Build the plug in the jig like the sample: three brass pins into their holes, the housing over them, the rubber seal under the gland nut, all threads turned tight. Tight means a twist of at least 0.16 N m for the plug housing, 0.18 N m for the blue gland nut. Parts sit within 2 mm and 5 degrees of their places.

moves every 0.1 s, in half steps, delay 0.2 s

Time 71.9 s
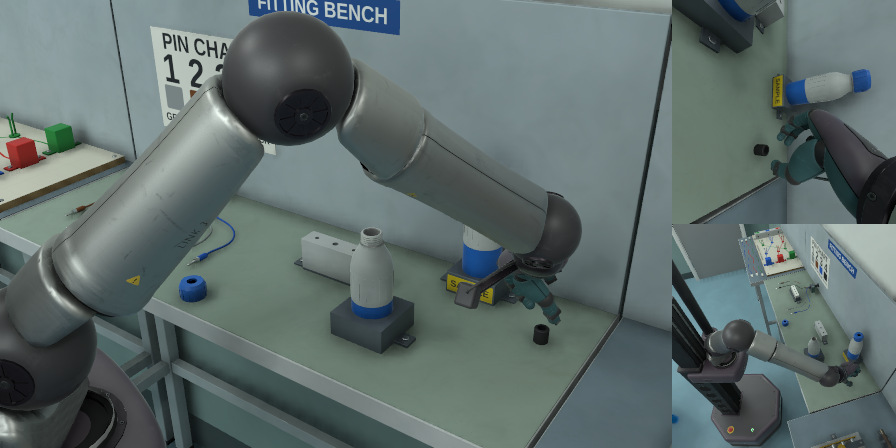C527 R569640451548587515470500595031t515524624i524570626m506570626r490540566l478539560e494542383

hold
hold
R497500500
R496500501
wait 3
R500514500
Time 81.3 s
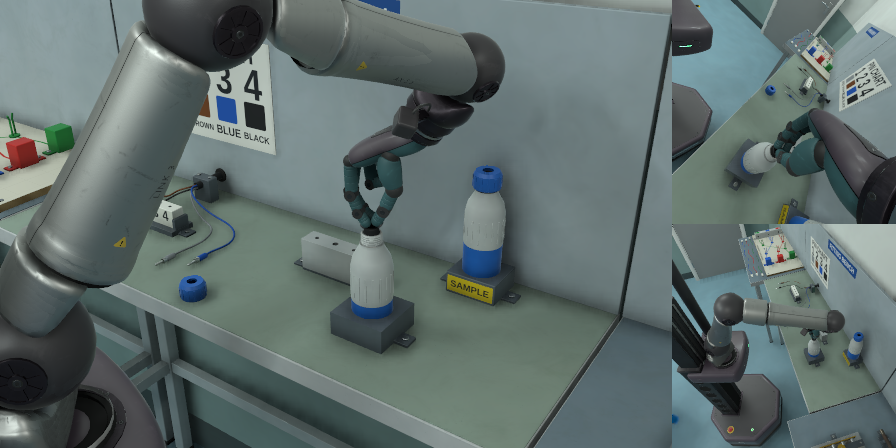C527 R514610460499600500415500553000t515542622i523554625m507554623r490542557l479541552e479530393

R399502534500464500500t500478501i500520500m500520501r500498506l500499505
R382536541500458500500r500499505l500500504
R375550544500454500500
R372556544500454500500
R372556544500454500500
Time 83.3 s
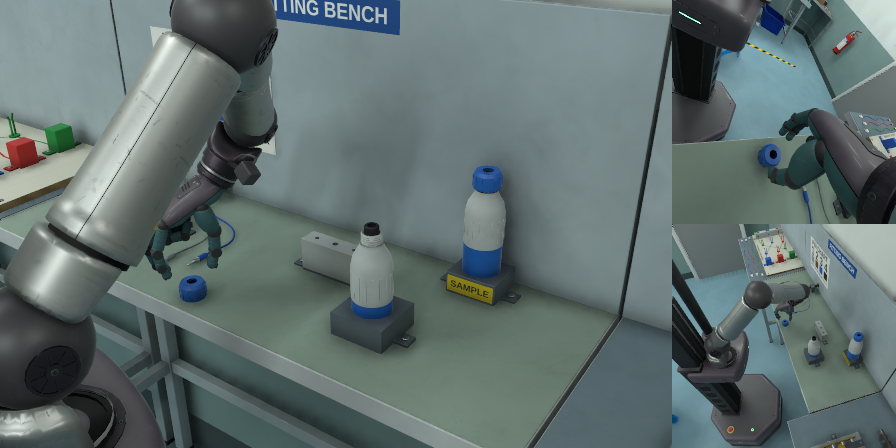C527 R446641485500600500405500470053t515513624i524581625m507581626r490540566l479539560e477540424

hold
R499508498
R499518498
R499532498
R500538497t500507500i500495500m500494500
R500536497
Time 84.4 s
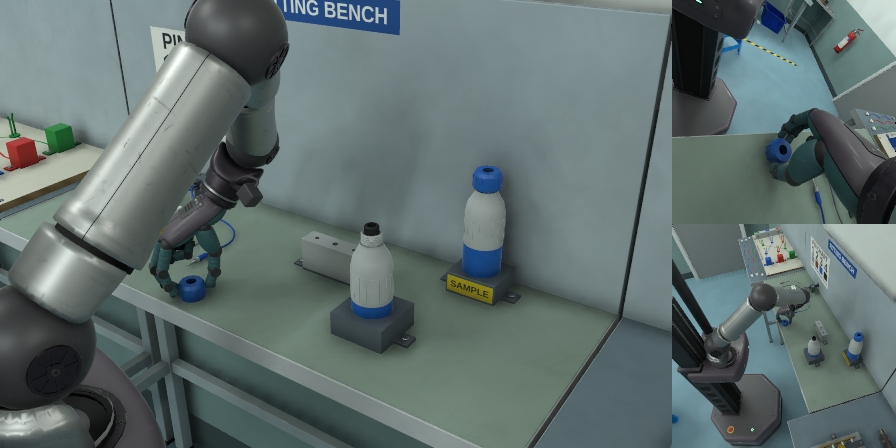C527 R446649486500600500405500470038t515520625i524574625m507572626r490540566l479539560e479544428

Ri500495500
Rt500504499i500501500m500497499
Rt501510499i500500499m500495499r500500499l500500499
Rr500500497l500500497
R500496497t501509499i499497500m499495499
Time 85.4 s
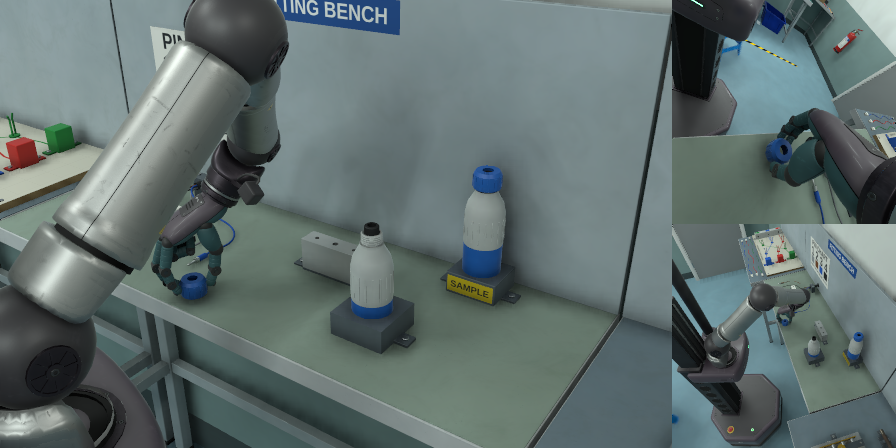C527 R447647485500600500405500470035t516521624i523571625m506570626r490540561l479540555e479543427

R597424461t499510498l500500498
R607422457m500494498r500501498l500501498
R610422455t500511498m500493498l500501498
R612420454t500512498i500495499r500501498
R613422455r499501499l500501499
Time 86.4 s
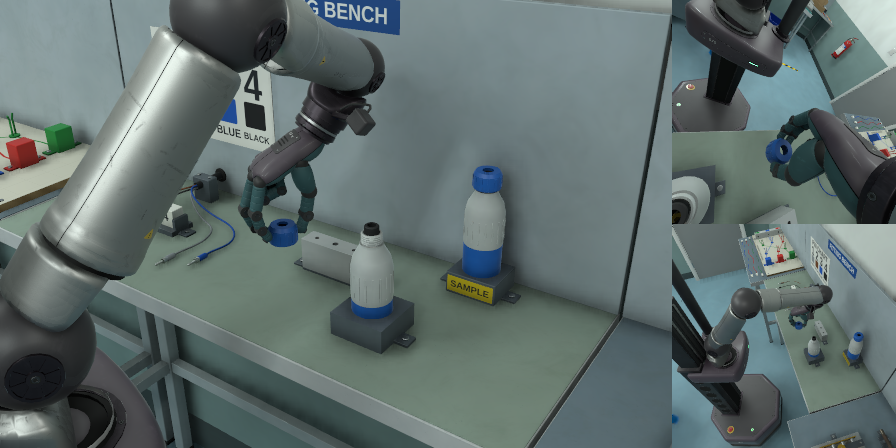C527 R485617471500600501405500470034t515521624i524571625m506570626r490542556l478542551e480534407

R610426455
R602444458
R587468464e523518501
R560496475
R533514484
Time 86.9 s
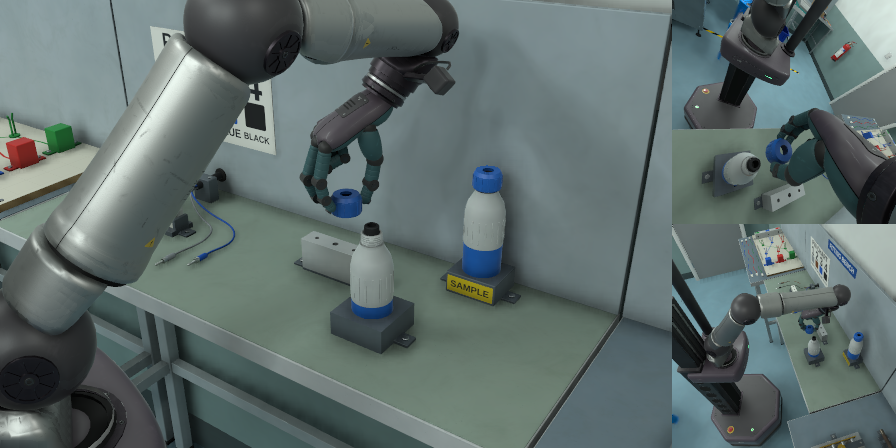C527 R507604463500600501405500470034t515521624i524571625m506570626r490543556l478542551e484536403

R513520494
R502516496499500498500
hold
hold
Rt501512498i499496499m500492497
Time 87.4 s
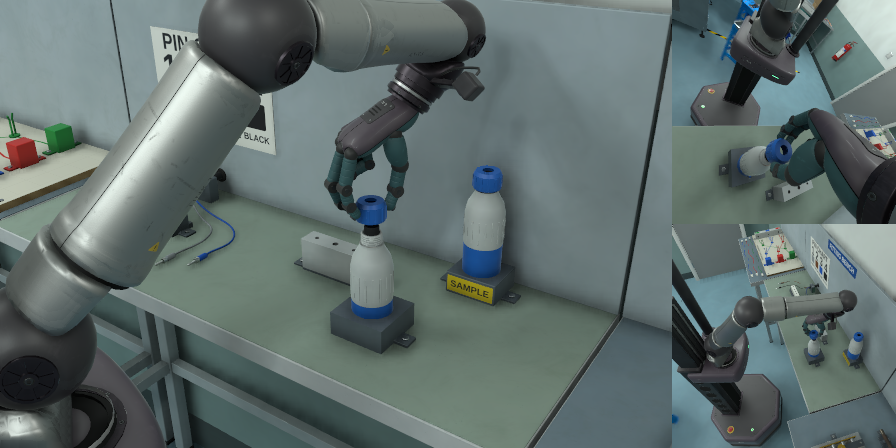C527 R513606460500600500405500470034t515521624i524571625m506570626r490543556l478542551e486538404

hold
hold
R500506497503500500500
R502514499506500501500
R502522499
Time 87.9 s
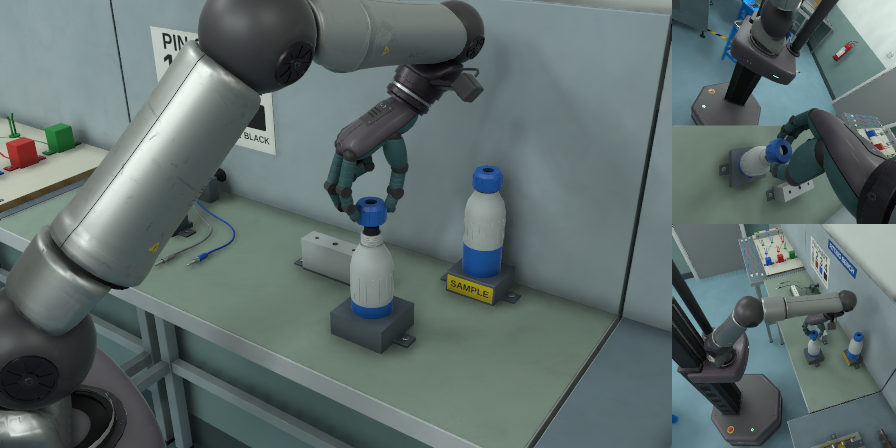C527 R513606460500600500405500470034t515521625i524571625m506570625r490543556l478542551e486538404

R502524499
R499522498
R499518498500504500500
R499510498500530500500
R499504498500560500500
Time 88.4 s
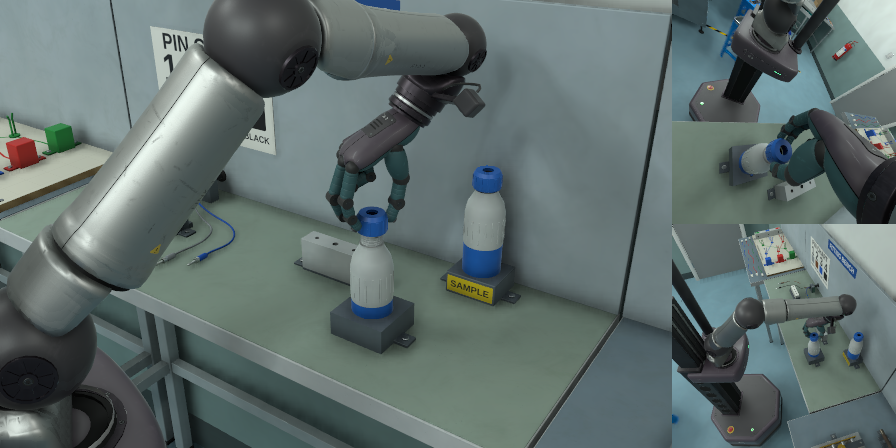C527 R513610461500600502405500470034t515521625i524571625m506570625r490543556l478542551e488539403

R498500497502600499500
R498498497502628499500
R499498498502648499500
R499498498501656502500
R500500497501660502500
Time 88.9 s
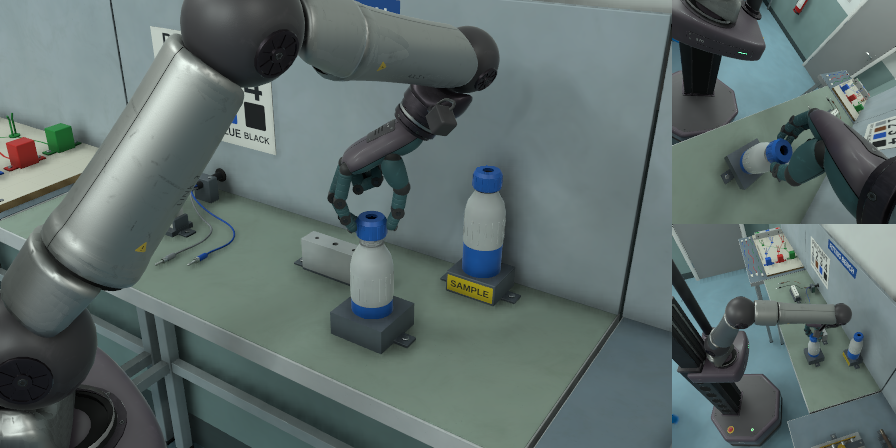C527 R513611461502600502402501522034t515521625i524570625m506570625r490543556l478542551e484535397

R500500497501662502500
R500500497502664499500
R500500497502660499500
R499500496502644499500
R499500496502624499500
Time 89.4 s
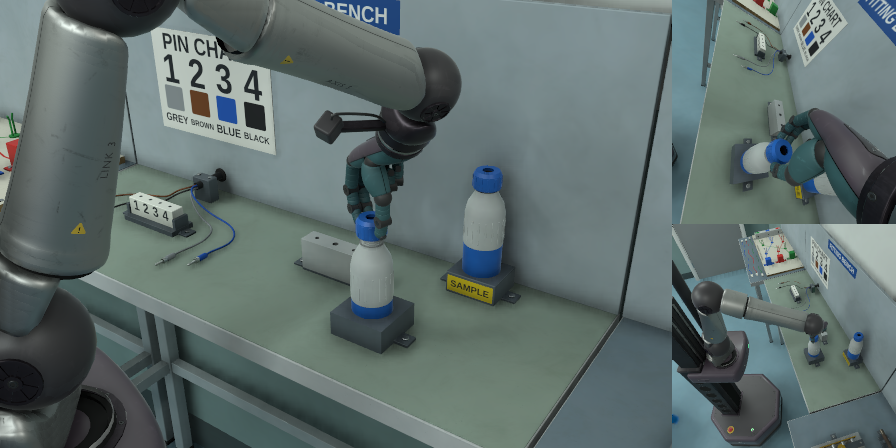C527 R513612461502600499473501596034t515521625i524570625m506570625r490543556l478542551e463522388

R499500496502608499500
R498500497500596497500
R498500497500584497500e445494509
R499500498500576497500
R499500498502570499500
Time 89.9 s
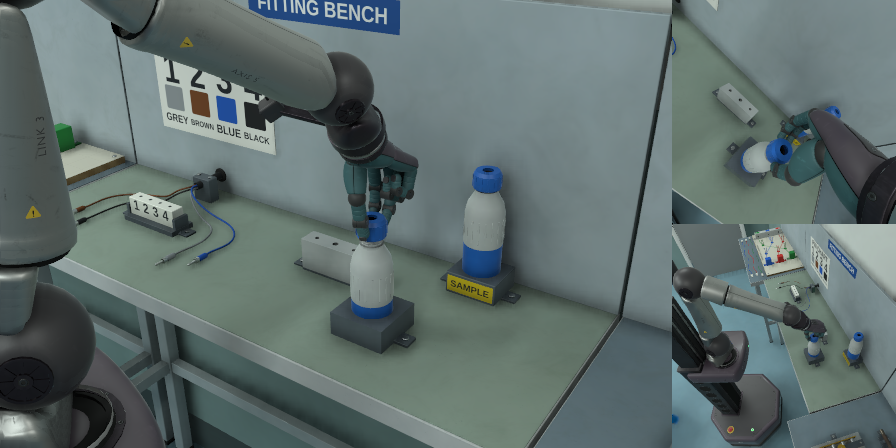C527 R513612460501600498551502586034t515521625i524571625m506570625r490543556l478542551e443516388

R499500498502568499500e476498514
R499500498502572499500
R499500498499576498500e483502529
R500500500499580498500
R500498500498584497500
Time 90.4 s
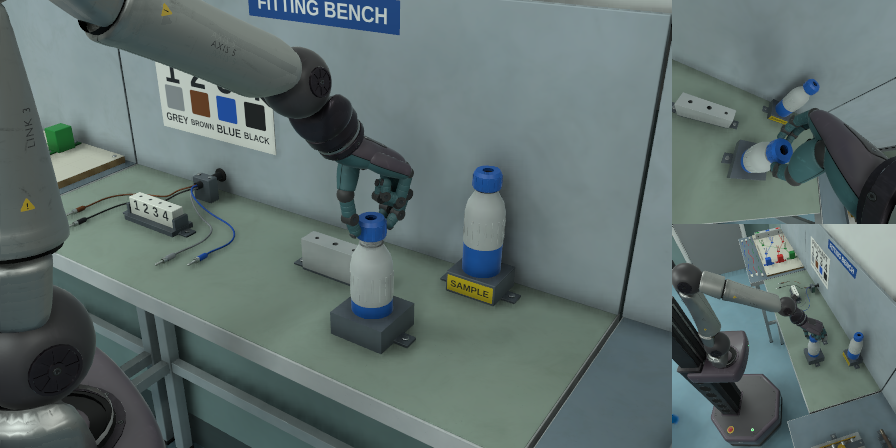C527 R513612460500600498585501553034t515521625i524571625m506570625r490543556l478542551e437516390

R502500499498604497500
R502500499498628497500
R503500498498648497500
R500498497498658497500
R499498496498662497500
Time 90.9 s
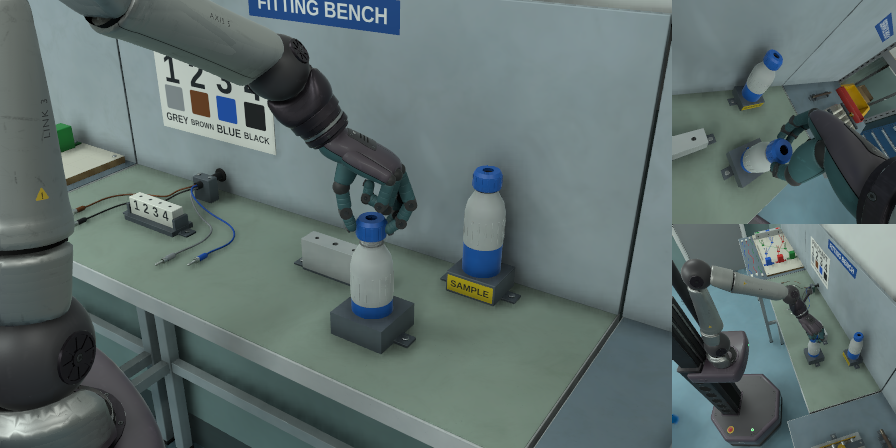C527 R513612461498600499599502488034t515521625i524571625m506570625r490543556l478542551e437517399

R498500497497662500500
R496500498498662501500
R496500498498656501500t501509499i499497500m500494498
R497500500497632502500t500503500i500499500m500498500
R499500498497600502500t500499500i500501500m500501500
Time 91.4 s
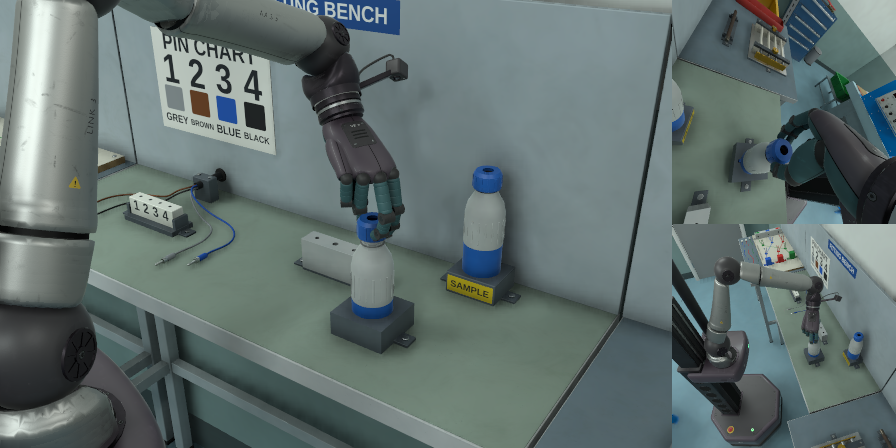C527 R514612460499600501536501407034t515521625i524571625m506570625r490543556l478542551e444526423

R499500498498560501500t500497500i500504500m500503500
R499498498498532501500t501495500i500506500m500505500
Rt501494500i500507500m500509500r500498504l501498503
R498498497m500507500r500499504l500499503
Rt500498500m500503500r500498507l501498505
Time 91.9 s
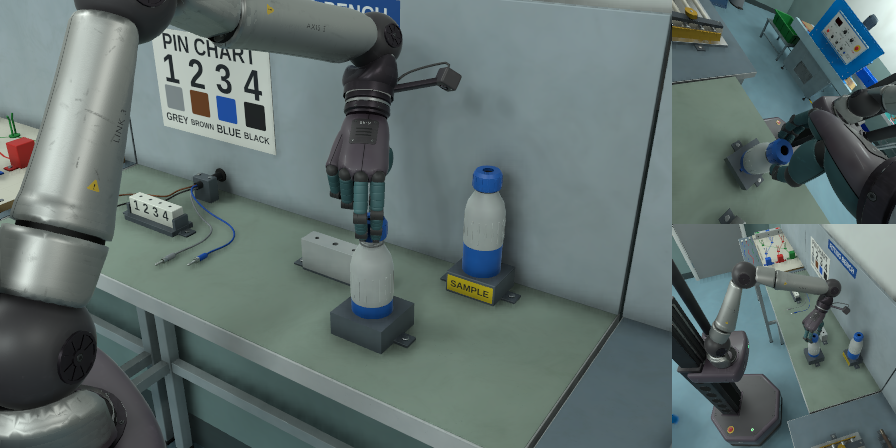C527 R513612461499600500482500402043t514517625i523576625m506575625r490543556l478542551e451534434

Rl500499503
R500498497500494500500r500500503
R499500496500470497500r500500502l500500502
R499500496500440497500r500500502
R498500494500402497500
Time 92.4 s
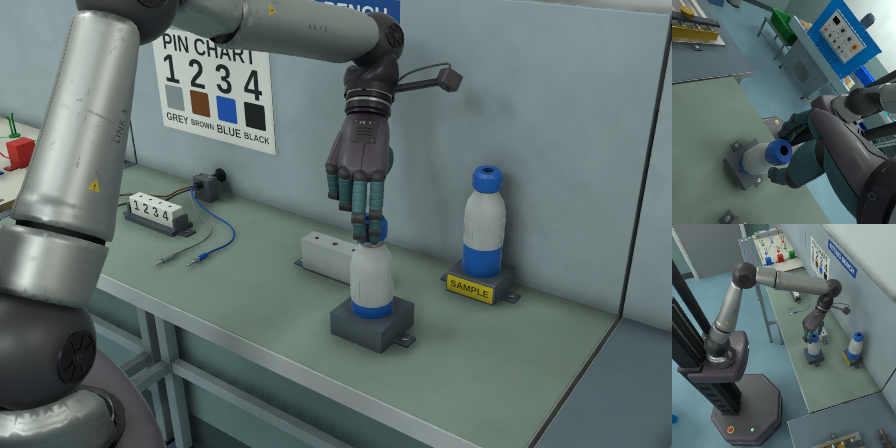C527 R513612460498600500482500402051t515513625i524579625m506579625r490541563l478540556e452534435

R499498496500372497500r500500502l501500502
R500498497500354497500
R502498499500344500500
R501498502500340500500
R500498503500340500500
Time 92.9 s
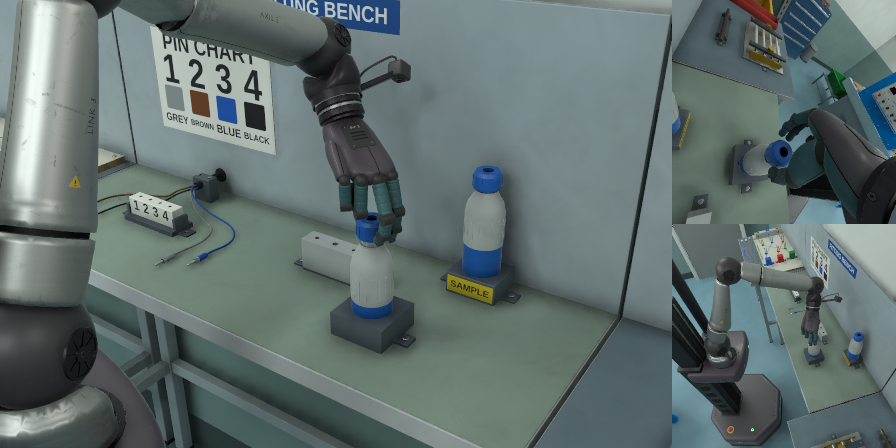C527 R514612460500600501551501414051t515513625i524579625m506579625r490540566l479539559e443526424

R497498502500346497500
R496500501500352497500
R497498500500372497500
R497498500502394499500
R499496498502414499500
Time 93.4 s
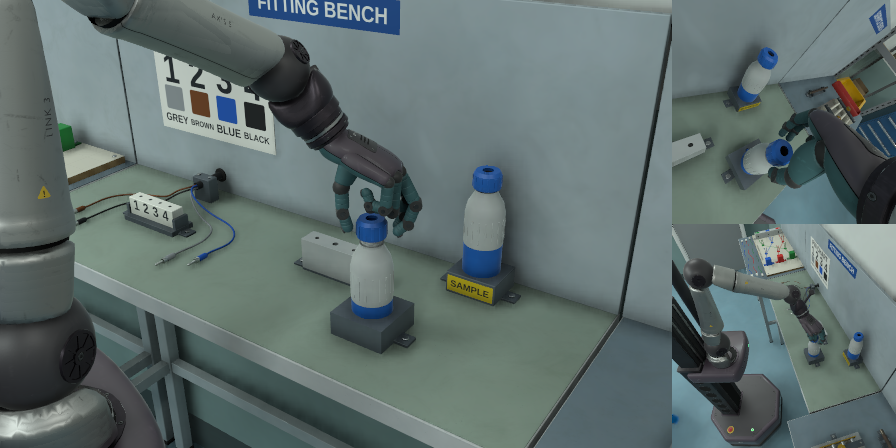C527 R514612461499600499600501501051t515513625i524579625m506579625r490540566l479539559e437517401

R499498498502424499500e506496467
R500498497502428499500
R503498498502430499500
R503496498502430499500e523500481
R502496499503432498500
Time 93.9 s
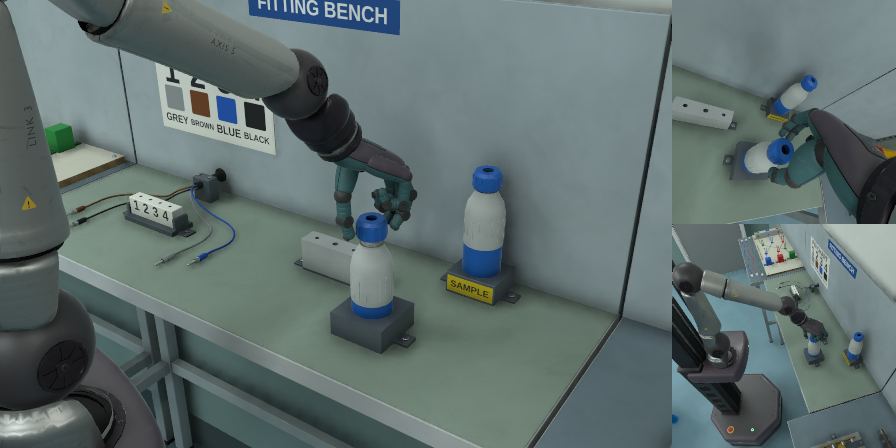C527 R513613461499600499583501556051t515513625i524579625m506579625r490540566l479539559e436516391

R500496500502432499500e538502481
R500496500503422500500
R500496500503408500500
R499496498503394500500
R499496498504376499500
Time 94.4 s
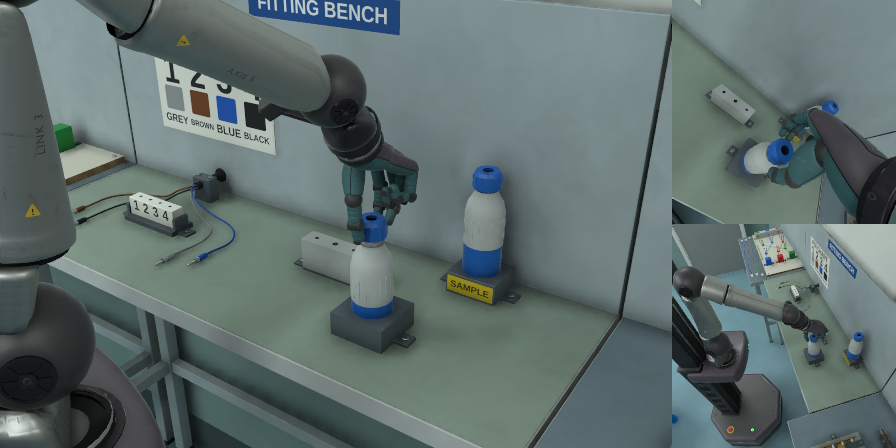C527 R513612461499600498548502588051t515513625i524579625m506579625r490540566l479539559e442516388

R499498498503360500500
R498498497503348500500
R499500496503342500500
R498500494501340502500
R500500493500340500500
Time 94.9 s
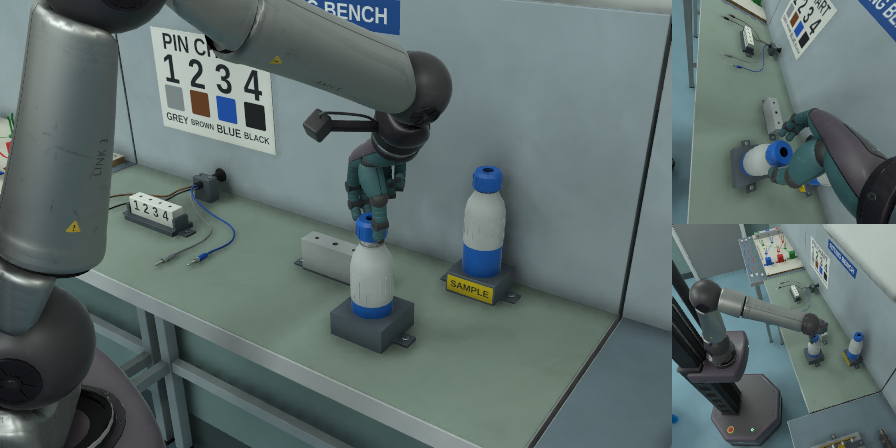C527 R513612461500600500463501593051t515513625i524579625m506579625r490540566l479539559e462521388

R500500493498340501500
R500500493497342500500t500504500i500497501m500496500
R501502494497364500500t500505500i500495501m500495500
R501500494497394500500t500505500i500495500m500495500
R500500497497432500500t500505500i500493500m500495500
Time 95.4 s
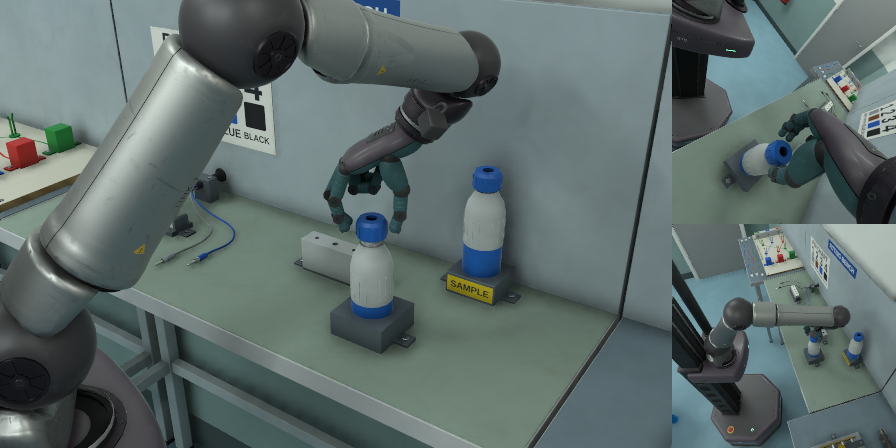C527 R513612461500600501401500512047t515515625i524578626m506577625r490540566l479539559e484534395

Rt500505500i500493500m500495500
R499500498t500500499i500494500m500495500
Rm500495500
Rt500505499i500497499m500499499
Rt501511499i500496499m500499499r500500498l500500499
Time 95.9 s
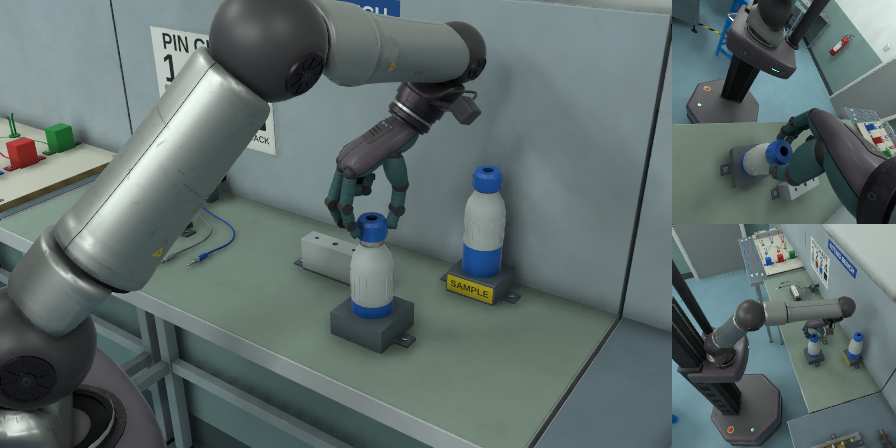C527 R513612460500600500403500474036t515518625i524569626m506570626r490540566l479539559e489540402

R499500498500502500500t501515498i499495499m500497499r500500497l500500497
R499500498500522500500t501515498i499493499m500495499
R499500498500552500500i499493498m500495498r500500497l501501497
R499500498500592500500t501512498i499492498r500500497
R500500500500624500500l501501498
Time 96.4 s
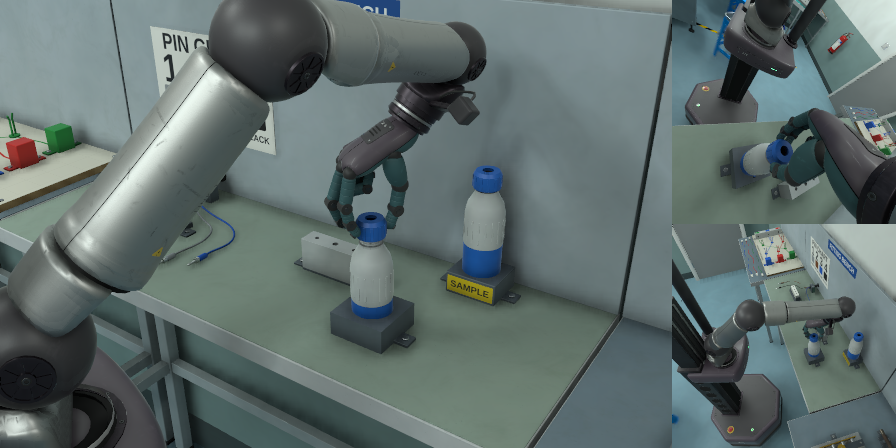C527 R513612460500600500402500479034t515521624i524569626m506570625r490540564l478540557e489539402

R500500500500646500500r500500497l500500498
R500500500500656500500
R500500500503660500500t502513498r500501497l500500498
R501500502503660500500
R502500499502660499500r500501498l500501498
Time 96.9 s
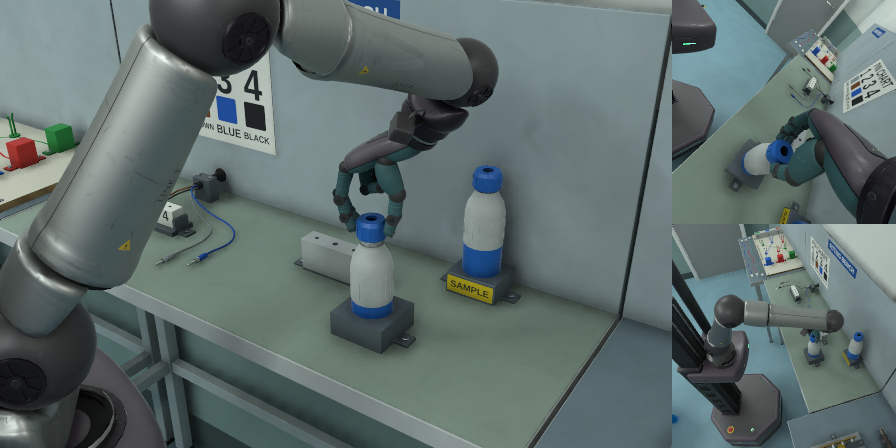C527 R513612461500600499420501560034t515520625i524568626m506570625r490540560l479540554e480531392

R503500498502660499500
R502500496502644499500r500501498
R502500496502626499500
R502500496502608499500
R502500496500596497500
